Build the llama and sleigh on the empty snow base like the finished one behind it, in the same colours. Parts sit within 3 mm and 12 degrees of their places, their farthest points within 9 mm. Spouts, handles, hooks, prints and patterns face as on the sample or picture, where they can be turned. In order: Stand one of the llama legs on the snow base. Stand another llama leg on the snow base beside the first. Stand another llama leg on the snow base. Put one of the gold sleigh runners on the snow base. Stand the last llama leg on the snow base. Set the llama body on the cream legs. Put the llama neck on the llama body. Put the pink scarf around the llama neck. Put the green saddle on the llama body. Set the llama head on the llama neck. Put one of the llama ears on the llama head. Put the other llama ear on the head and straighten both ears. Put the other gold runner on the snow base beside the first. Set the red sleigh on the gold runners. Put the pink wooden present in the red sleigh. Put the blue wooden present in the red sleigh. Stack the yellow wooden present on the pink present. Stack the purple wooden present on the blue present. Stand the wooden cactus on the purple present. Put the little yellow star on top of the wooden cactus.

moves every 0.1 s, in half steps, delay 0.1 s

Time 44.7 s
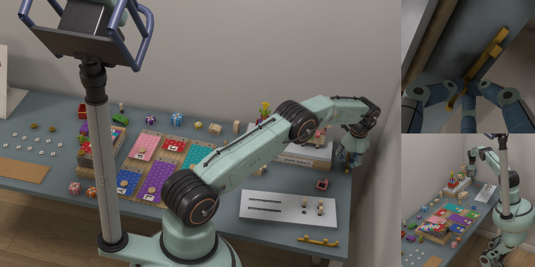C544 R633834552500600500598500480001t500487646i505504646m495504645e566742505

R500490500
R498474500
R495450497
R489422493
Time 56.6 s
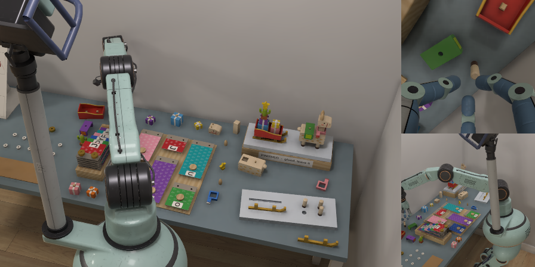C544 R417822629501600499505501600022t500481646i517510647m484510647e435730549

R497504505
hold
hold
R498516500502500500500
R496530499
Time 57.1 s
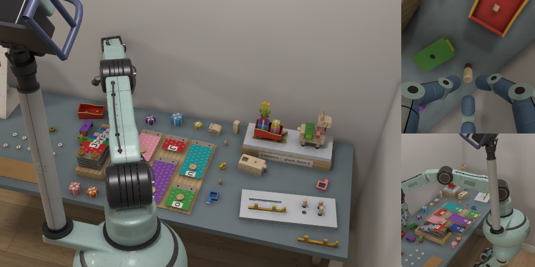C544 R416823630500600500505500600022t500481646i517510647m484510647e434733550

R498534500
R500532500
R500518502
R500506500
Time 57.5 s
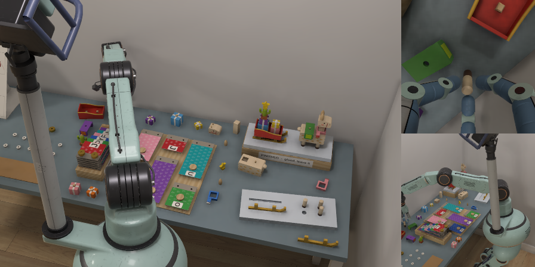C544 R415830630500600500505500600022t500481646i517510647m484510647e434737551

hold
R500500500
Rt500504501i495497500m504497500
hold
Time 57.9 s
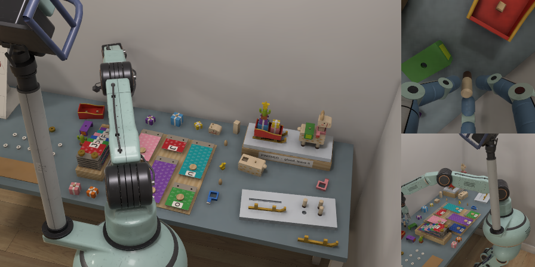C544 R415831630500600500505500600021t500481646i516509647m484509647e434737551

Rt500504500m505497500
Rt500506500i495497500m505497500
Rt500506500i495497500m505497500
Rt500501500i497498500m501500500
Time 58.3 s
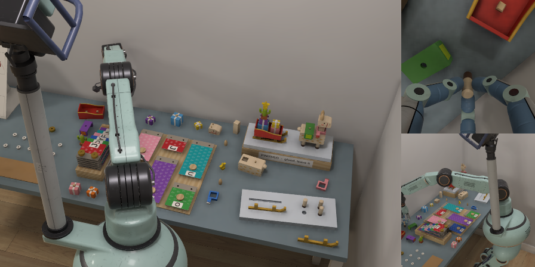C544 R415831630500600500505500600011t500486648i511507648m488507648e434737551

Rt500510494i486492491m514492491
Rt500521487i474485479m527485479
Rt500529480i466480468m535480468
Ri468481470m533481470
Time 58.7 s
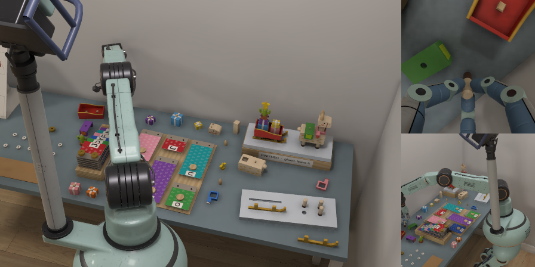C544 R415831630500600500505500600007t500488646i509506646m490506646e434737551

Rt500527481
Ri469481471
Rt500526482
R502498499
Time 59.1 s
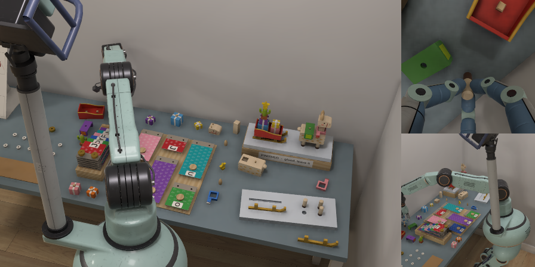C544 R415831630500600500505500600007t500488646i509506646m490506646e434737551

R508484494
R518470486
R543466465
R569470445
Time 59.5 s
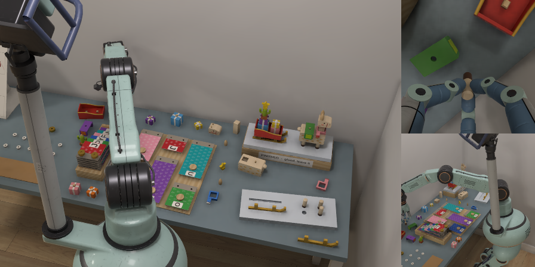C544 R418827628500600501505499600007t500488646i509506646m490506646e435732550

R587470430
R593474424
R597480421498498501500
R597484423
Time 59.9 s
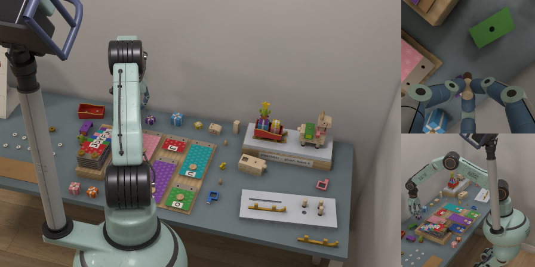C544 R440820611499600501504499600007t500488646i509506646m490506646e448707540

R597488423498498500500
R595490422
R597490423
R599490421
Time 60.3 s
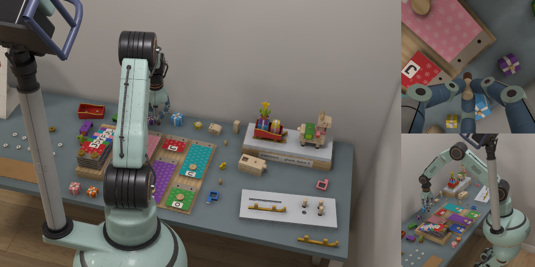C544 R462818594499600501503499600007t500488646i509506646m490506646e458696531

R597490421498498500500
R594492424
R595492422
R597492423
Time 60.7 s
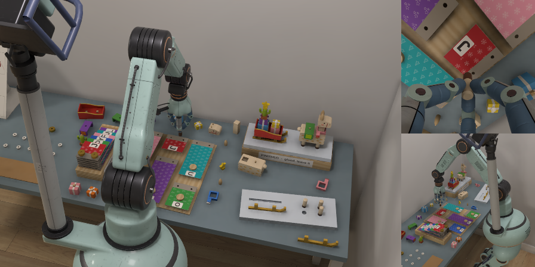C544 R484816577499600501502499600007t500488646i509506646m490506646e468689521

R597492423499498498500
R597494423
R597494423498498500500
R597496423
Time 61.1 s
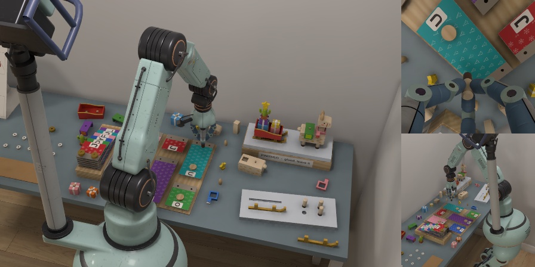C544 R503815562500600500501500600007t500488646i509506646m490506646e475685515

R596496425
R596496425500498498500m533480470
R597496423
R597498423
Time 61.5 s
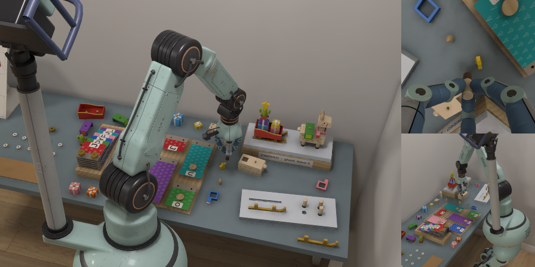C544 R527814543500600501500499600007t500488646i509506646m490506646e486684506

R599498423
R599498423498498500500
R597498423
R596498425
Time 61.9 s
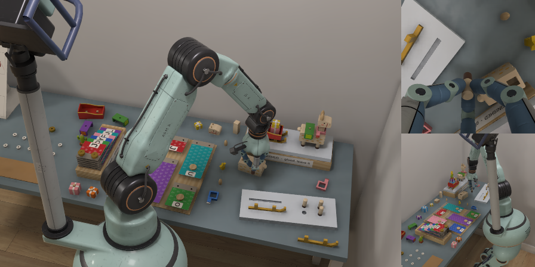C544 R549813526500600500499500600007t500488646i509506646m490506646e497687499

R594500424
R597502423499498498500
R597502423
R594506426
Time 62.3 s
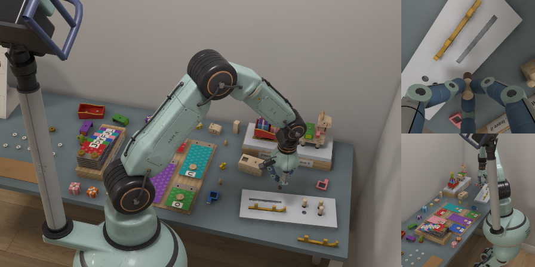C544 R571813510500600500498500600007t500488646i509506646m490506646e509692492

R581524435
R564542450
R538546470500498498500
R515542489
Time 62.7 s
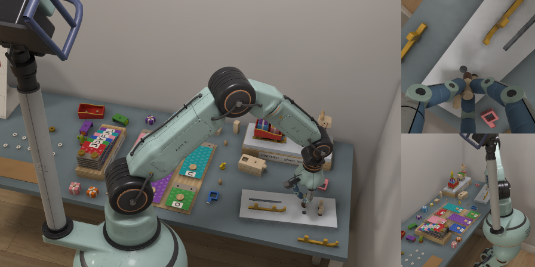C544 R585821498500600500497500600007t500488646i509506646m490506646e520701487

R502526499
hold
R500500500
hold
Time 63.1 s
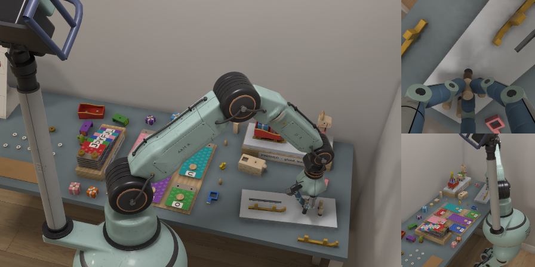C544 R586824498501600500497500600007t500488646i509506646m490506646e522703487

R500500500
R500504502
R498508501500500498500
R498510501
R500508500
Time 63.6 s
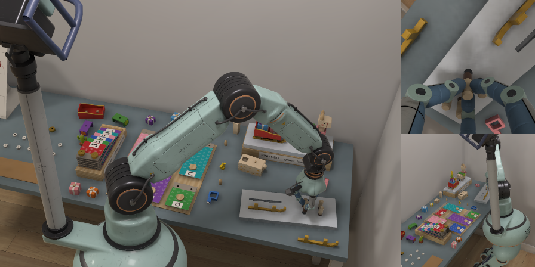C544 R585825498501600500497500600007t500488646i509506646m490506646e522703488

R500510500
R500508500
R500508500t499526483m533479470
R500508500
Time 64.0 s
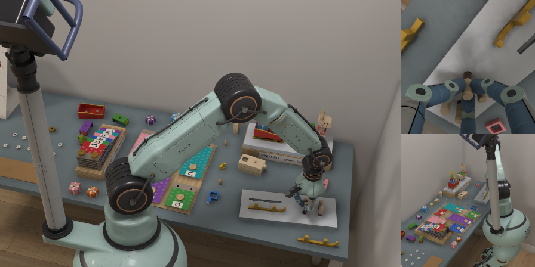C544 R585827498502600500497500600007t500488646i509506646m490506646e523705488

R500508500
R500510500
R500510500
R500510500
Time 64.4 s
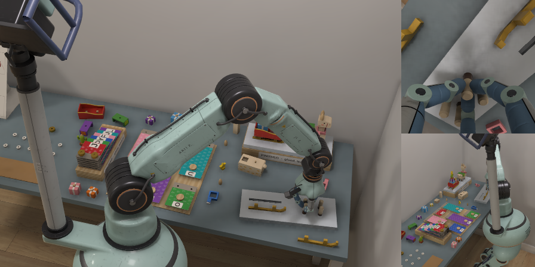C544 R585828498502600500497500600007t500488646i509506646m490506646e523705488

R500514500
R500518500
R500518500
R500518500
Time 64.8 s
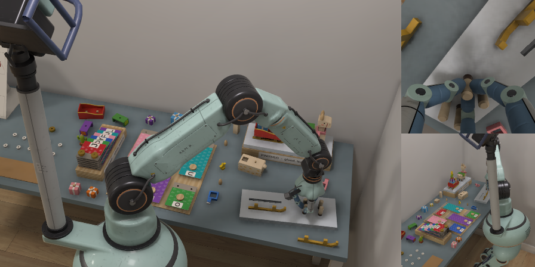C544 R585830498502600500497500600007t500488646i509506646m490506646e524706488

R500520500
R500524500t500526482m533481471
R500500500
hold
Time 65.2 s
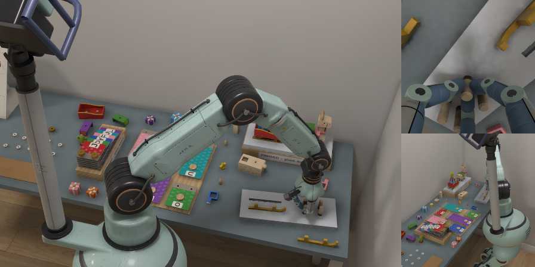C544 R585830499502600500497500600006t500487646i508505645m490506646e524706488

hold
R500500500
hold
hold
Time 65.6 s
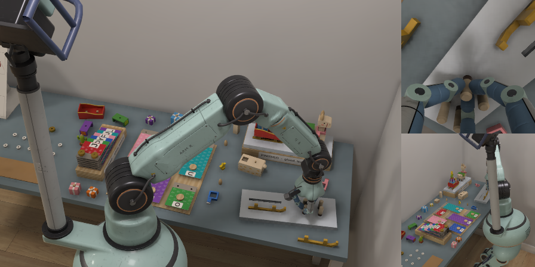C544 R585830499502600500497500600007t500487646i508505645m490505646e524706488

Rt500517491i480488486m522488485
R498502500t500503499i496498498m504498498
Rt500498500i501501500m499501500
Rt500496500i503502500m497502500
R500502500
hold
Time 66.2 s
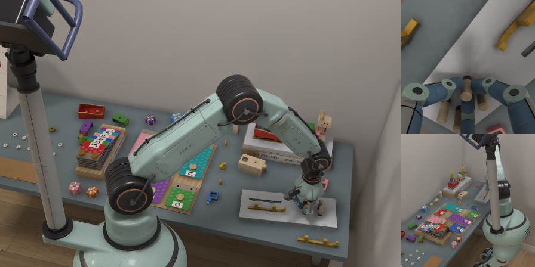C544 R585830498502600500497500600013t500484646i510507645m487507647e524706488

Rt500500499
Rt500499500i503501501m498501500
Ri504501501
Ri504502501
Rm499501500
hold
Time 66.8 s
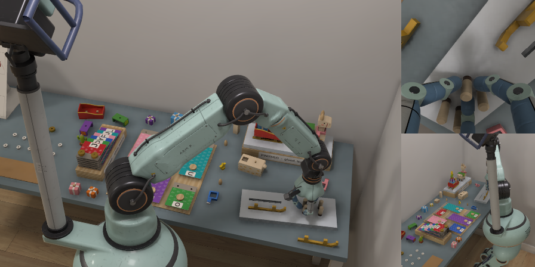C544 R585830498502600500497500600019t500482646i515509646m484509646e524706488

hold
R500482500t500490500i509505500m491505500
R497462503500504500500t500478500i519511500m481511500
R483452521502522500500t500477500i520511500m480512500
R468452540502542500500
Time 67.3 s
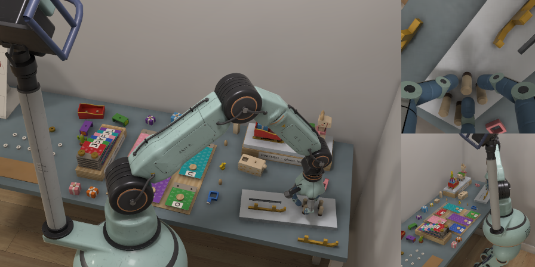C544 R585826499502600500498500600035t500473646i522513646m478513646e522704488

R455466557502560500500
R446482569503572503500i503502500
R442492577505578503500
R442494577503580503500
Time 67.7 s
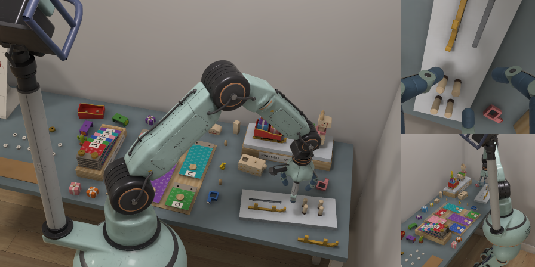C544 R574819512502600502546497589068t500458646i536521646m463521646e512696494

R443496573503578503500
R441498574505580505500
R441500574505580505500
R443502575503580505500
